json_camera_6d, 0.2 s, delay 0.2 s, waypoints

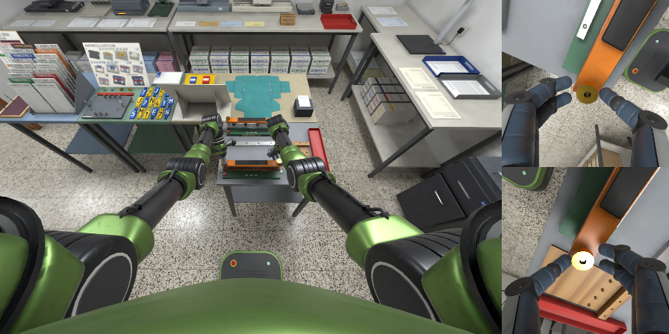R 154 -35 986, 0 49 87, -57 -72 40, 34, tips 0 -26 145, 12 25 147, -12 25 147. L -150 -38 986, 1 49 87, 35 82 -46, 34, tips 0 27 145, 12 -25 147, -12 -25 146. Base. Camera 961, 0 -50 -87
{"right": {"position": [0.154, -0.035, 0.986], "rotation": [-0.821, 0.500, -0.276, -0.572, -0.717, 0.399], "gripper": 0.034, "thumb": [0.000, -0.026, 0.145], "index": [0.012, 0.025, 0.147], "middle": [-0.012, 0.025, 0.147]}, "left": {"position": [-0.150, -0.038, 0.986], "rotation": [0.935, -0.312, 0.165, 0.353, 0.815, -0.459], "gripper": 0.034, "thumb": [0.000, 0.027, 0.145], "index": [0.012, -0.025, 0.147], "middle": [-0.012, -0.025, 0.146]}, "base": [0.000, 0.000, 0.000]}

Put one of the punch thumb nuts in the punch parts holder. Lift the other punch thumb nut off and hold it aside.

{"right": {"position": [0.154, -0.035, 0.985], "rotation": [-0.901, -0.376, 0.216, 0.434, -0.781, 0.448], "gripper": 0.034, "thumb": [0.000, -0.026, 0.145], "index": [0.012, 0.025, 0.147], "middle": [-0.012, 0.025, 0.147]}, "left": {"position": [-0.149, -0.037, 0.985], "rotation": [0.767, 0.554, -0.323, -0.641, 0.664, -0.385], "gripper": 0.034, "thumb": [0.000, 0.027, 0.145], "index": [0.012, -0.025, 0.147], "middle": [-0.012, -0.025, 0.146]}, "base": [0.000, 0.000, 0.000]}
